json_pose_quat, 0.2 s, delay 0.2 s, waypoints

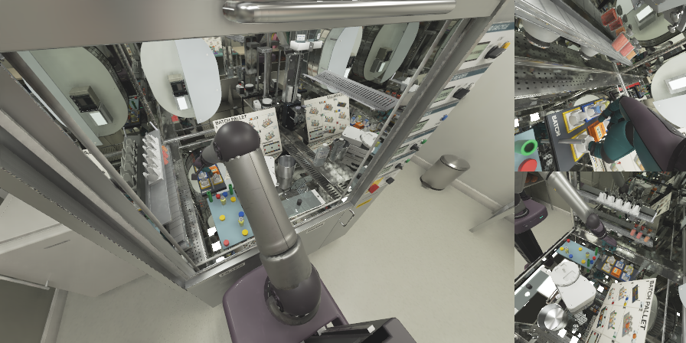R 697 98 129, 17 -23 -96, 82 57 1, 25, tips 15 19 125, 15 75 126, 6 43 74, -10 41 66, -22 39 60. Base. Camera 16 121 784, 63 -29 -72, -42 -91 0
{"arm": {"position": [0.697, 0.098, 0.129], "rotation": [0.130, 0.462, 0.875, -0.060], "gripper": 0.025, "thumb": [0.015, 0.019, 0.125], "index": [0.015, 0.075, 0.126], "middle": [0.006, 0.043, 0.074], "ring": [-0.010, 0.041, 0.066], "little": [-0.022, 0.039, 0.060]}, "base": [0.000, 0.000, 0.000]}

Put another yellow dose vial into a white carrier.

{"arm": {"position": [0.582, 0.069, 0.125], "rotation": [0.167, 0.435, 0.881, -0.081], "gripper": 0.024, "thumb": [0.015, 0.019, 0.124], "index": [0.015, 0.075, 0.125], "middle": [0.007, 0.044, 0.074], "ring": [-0.010, 0.040, 0.066], "little": [-0.021, 0.039, 0.059]}, "base": [0.000, -0.001, 0.000]}
